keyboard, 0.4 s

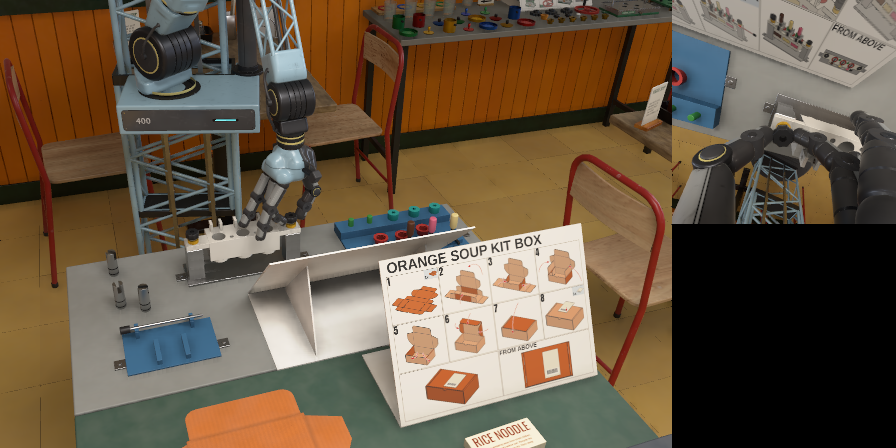R -75 856 1334, 0 100 -1, -82 -1 -57, 24, tips 0 -26 176, 30 95 176, 0 21 178, -30 103 173. Base. Camera 1786, 2 55 83, 100 -3 0

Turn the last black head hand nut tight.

> f1 q23 z5 thumb 0 -3 0 index 0 2 -1 middle 0 4 0
